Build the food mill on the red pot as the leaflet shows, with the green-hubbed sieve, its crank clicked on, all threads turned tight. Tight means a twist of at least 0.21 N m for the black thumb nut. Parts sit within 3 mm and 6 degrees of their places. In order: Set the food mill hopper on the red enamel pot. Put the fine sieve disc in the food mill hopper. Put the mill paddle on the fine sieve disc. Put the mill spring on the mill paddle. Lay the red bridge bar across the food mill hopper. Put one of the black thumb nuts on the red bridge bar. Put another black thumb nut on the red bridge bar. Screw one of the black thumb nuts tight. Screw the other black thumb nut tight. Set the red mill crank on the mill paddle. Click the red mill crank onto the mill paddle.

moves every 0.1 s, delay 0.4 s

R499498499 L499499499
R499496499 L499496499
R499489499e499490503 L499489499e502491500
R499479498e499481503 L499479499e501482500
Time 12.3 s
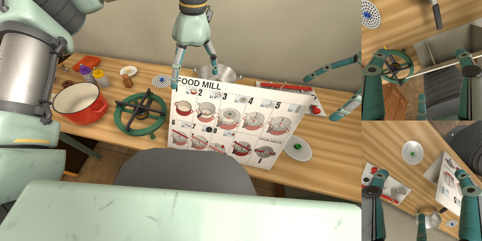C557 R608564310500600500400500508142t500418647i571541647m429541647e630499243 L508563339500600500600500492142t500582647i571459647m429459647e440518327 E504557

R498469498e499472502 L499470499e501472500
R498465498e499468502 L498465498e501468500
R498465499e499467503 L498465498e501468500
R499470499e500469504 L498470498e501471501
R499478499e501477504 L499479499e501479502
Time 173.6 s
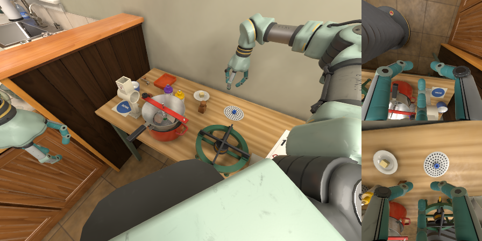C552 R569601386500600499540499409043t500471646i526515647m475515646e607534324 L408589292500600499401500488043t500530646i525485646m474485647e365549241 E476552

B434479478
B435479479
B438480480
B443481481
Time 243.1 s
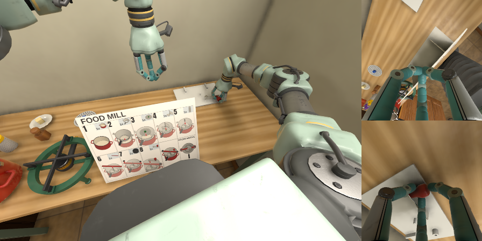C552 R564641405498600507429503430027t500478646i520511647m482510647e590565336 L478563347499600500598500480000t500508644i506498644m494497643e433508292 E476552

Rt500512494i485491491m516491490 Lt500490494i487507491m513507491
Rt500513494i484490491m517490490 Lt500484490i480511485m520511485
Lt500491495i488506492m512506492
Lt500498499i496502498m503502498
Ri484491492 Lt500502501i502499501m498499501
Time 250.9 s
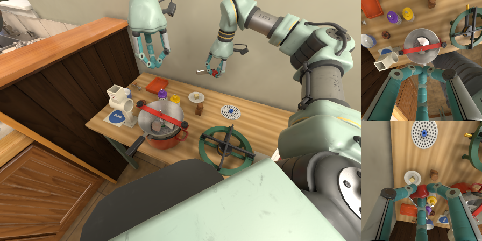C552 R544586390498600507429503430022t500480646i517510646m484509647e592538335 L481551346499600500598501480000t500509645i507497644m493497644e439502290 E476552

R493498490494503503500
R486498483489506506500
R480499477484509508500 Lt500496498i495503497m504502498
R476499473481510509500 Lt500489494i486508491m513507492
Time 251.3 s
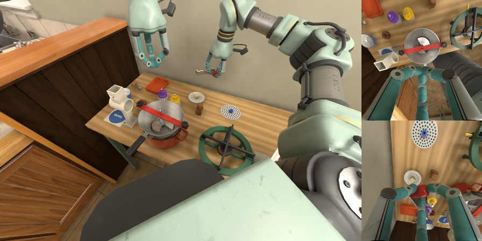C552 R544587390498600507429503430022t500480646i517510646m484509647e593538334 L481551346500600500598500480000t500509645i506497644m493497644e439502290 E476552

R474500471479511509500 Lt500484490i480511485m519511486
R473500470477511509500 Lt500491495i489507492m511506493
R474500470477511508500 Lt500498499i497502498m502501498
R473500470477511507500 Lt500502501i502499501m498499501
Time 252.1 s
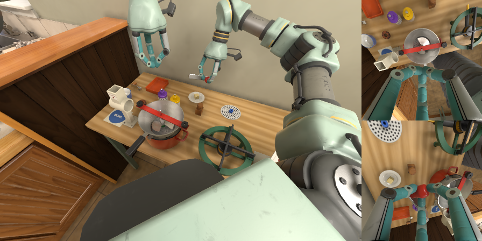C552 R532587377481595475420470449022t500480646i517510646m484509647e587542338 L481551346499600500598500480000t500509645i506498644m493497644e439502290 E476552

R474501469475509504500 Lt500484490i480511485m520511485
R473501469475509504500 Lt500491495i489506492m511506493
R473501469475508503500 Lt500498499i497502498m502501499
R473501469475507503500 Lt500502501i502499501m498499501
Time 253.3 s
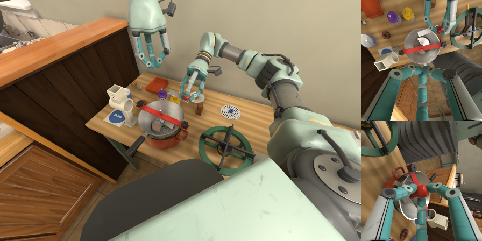C552 R507588349457548424419443510022t500480646i517510646m484509647e578563341 L481551346499600500598500480000t500509645i507497644m493497644e439502290 E476552

R486500482486501500500t500514493i487491493
hold
Lt500496498i495503497m505502498
R499498497499500500500 Lt500489494i486508491m513507491
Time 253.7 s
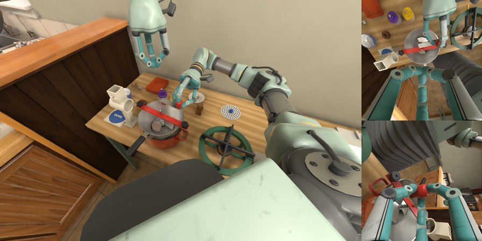C552 R499589340454526415420447528022t500480646i517510646m484509647e576573340 L481551346499600500598500480000t500509645i506498644m494497644e440502290 E476552

Lt500484490i480511485m519511485
Lt500491495i489507493m511506493
Lt500498499i497502498m502501499
Lt500502501i502499501m498499502
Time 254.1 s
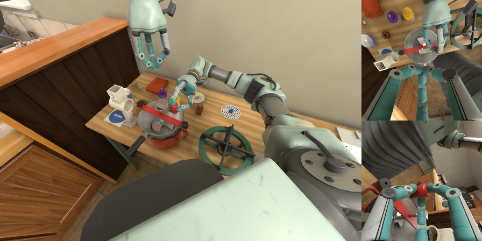C552 R496589337453518414420450533022t500480646i517510646m484509647e575576339 L481551346499600500598500480000t500509645i507498644m493497644e440502290 E476552

R499499498
R499499497
Lt500496498i495503497m505502497
Lt500489494i486507491m514507491
Lt500484490i480511485m520511485
R500499498 Lt500491496i489506493m511506493
Lt500498500i497502499m502501499
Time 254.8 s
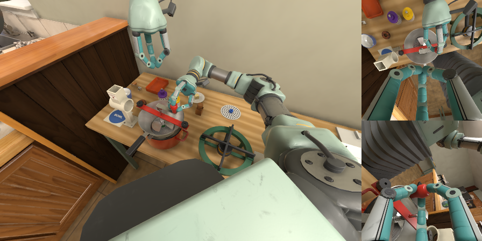C552 R496589337453517413420450533022t500480646i517510646m484509647e575576339 L481551346499600500598500480001t500510645i507497644m493497645e440502290 E476552

Lt500502501i502499501m498499501
R500501498500501500500
R500504497499502500500
R500504497499503500500 Lt500496498i495503497m505502497
R499503497 Lt500489494i486508491m514507491
Lt500484490i480511485m519511485
Lt500491495i488506493m511506493
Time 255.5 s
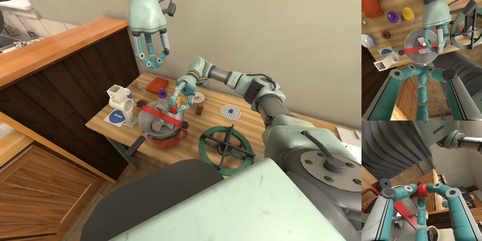C552 R496589337453517414420450534022t500480646i517510646m484509647e575576339 L481551346499600500598500480002t500510645i508497645m492497645e440502290 E476552

Lt500498500i497502499m502501499
Lt500502501i502499501m498499501
hold
R500500498
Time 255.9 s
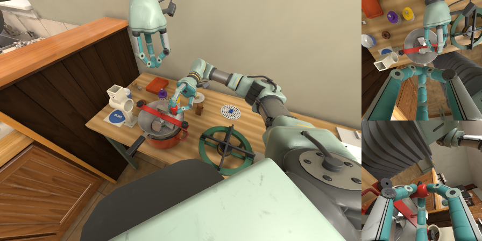C552 R496591337451516415421451536022t500480646i517510646m484509647e576577339 L481551346499600500598500480000t500508644i506498644m494498643e440502290 E476552

R499502498501499501500 Lt500496498i495503497m505503497
R499504498 Lt500489494i486508491m513507491
R499505498 Lt500484490i480511485m519511486
R499505498500500500500 Lt500491495i489507492m511506493
R499506497 Lt500498499i497501498m502501499
R499506497 Lt500502501i501499501m498499502
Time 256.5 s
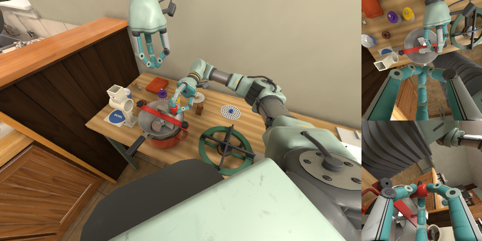C552 R496591337451517414421450536022t500480646i517510646m484509647e576577339 L481551346499600500598500480000t500509645i507498644m493497644e440502290 E476552

R500506497 Li501499501m498499501
R500504498
Lt500496498i495502497m505502497
R499500498 Lt500489494i486507491m513507491
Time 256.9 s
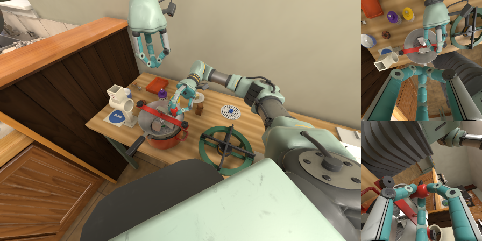C552 R496593337451517414421450535022t500480646i517510646m484509647e575578338 L481551346499600500598500480000t500509644i507498644m494497644e440502290 E476552

Lt500484490i480511485m519511486
Lt500491495i488506492m511506493
Lt500499499i497501498m502501499
Rt500513493i487490493m514490492 Lt500502501i502499501m498499501
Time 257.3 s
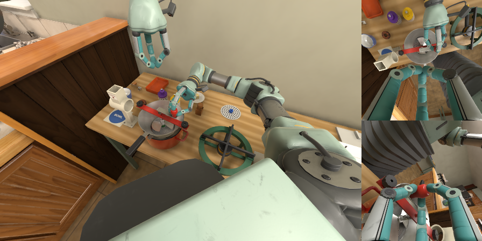C552 R496595337451516414421450536022t500480646i517510646m484509646e575579338 L481551346499600500598500480000t500509645i507498644m493497644e440502290 E476552

Rt500506497i494495497m507495497 Lm498499501
Rt500499500i500501500m499500500
Rt500499500i501501500m499501500 Lt500496498i495503497m505502497
Rt500498500i502502500m497502500 Lt500489494i486507491m514507491
Rt500497500i503502500m497502500 Lt500484491i480511486m520511486
Rt500491500i507504500m491505500 Lt500491496i488506493m511506494
Rt500493500i506504500 Lt500498499i497502498m502501499
Lt500502501i501499501m498499501
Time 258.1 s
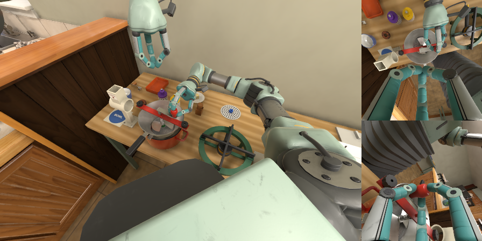C552 R496595337451516414421450535026t500478646i520511647m483510647e575579338 L481551346499600500598500480000t500509644i507497644m493497644e440502290 E476552

Li501499501
hold
Lt500496498i495503497m504503498
Lt500489494i486508490m513507491
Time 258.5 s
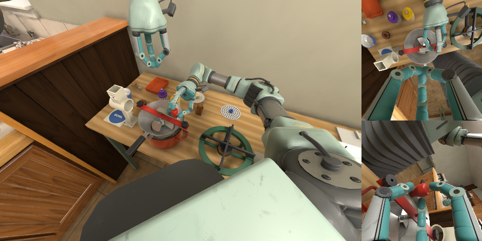C552 R496595337451517414421450535042t500471646i525514647m476514647e575579338 L481551346499600500598500480000t500509645i506498644m494497644e440502290 E476552

Lt500484491i480511485m519511486
Lt500491495i489506492m511506493
Lt500499499i497501498m502501499
Lt500502501i502499501m498499501
hold
R503497503 L499502498500495500500
R507496512 L499506497500488500500t500496498i495503497m505502498
R515489521 L499513497500476500500t500489494i486508491m514507492
R522481528t500498501m499501500 L498519497501464500500t500484490i480511485m520511486
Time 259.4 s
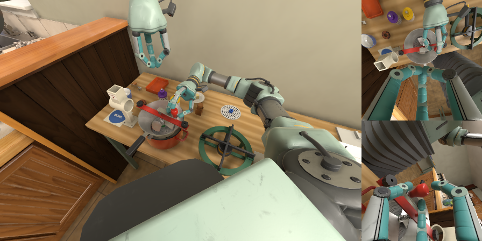C552 R496595337451517414421450535044t500470646i527515647m474515647e575579338 L481551346499600500598500480001t500510645i507497645m492497644e440502290 E476552

R529469527t500490501i508505500m492505500 L498525497501452500500t500491495i488506493m511506493
R533457521t500487500i511506500m488507500 L498530497501445500500t500498499i497501499m502501499
R535448515 L498532497501440500500t500502501i501499501m498499501
R536444510m494503500 L498534496500438500500
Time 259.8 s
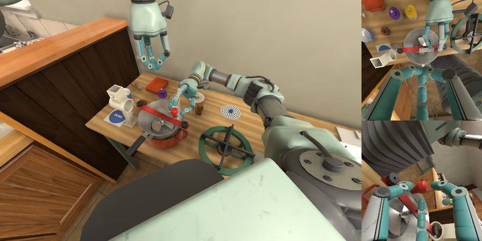C552 R499593342451517414421450535045t500470646i527515647m474515647e574576340 L481554346499600500600501500000t500508644i506498644m494498643e438503291 E476552

R536443508t500498500 L498534496500437500500
R534445507i501501500 L498534496500437500500t500496498i495503497m504502497
R529452506 L497534497501437500500t500489494i487508491m513507491
R523461505 L498534497501437500500t500484490i481511485m519511486
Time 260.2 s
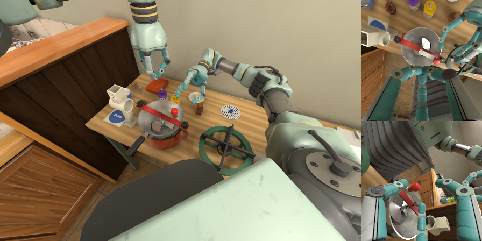C552 R510580349451517414421450535069t500457646i537521647m463522647e579567340 L481564346499600500583501556001t500510645i507497645m492497644e434509293 E476552

R515473502 L498534497501437500500t500491495i489506492m511506493e492529510
R508484499 L498533497501437500500t500498499i497501498m502501499
L498533497500437500500t500502501i502499501m498499502
L498533497500437500500m498499501
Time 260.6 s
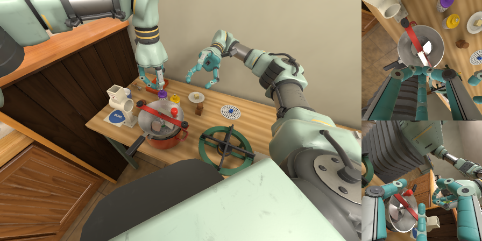C552 R520565352451517414421450535071t500457647i537522647m462522647e583557340 L480575345499600500531500595000t500508644i505498644m494498643e430515295 E476552

R499498496 L498533497500439500500
L498531497501443500500t500496498i495502497m505502497
L498526497501451500500t500489494i486507491m514507491
L498519497501461500500t500484491i480511486m519511486
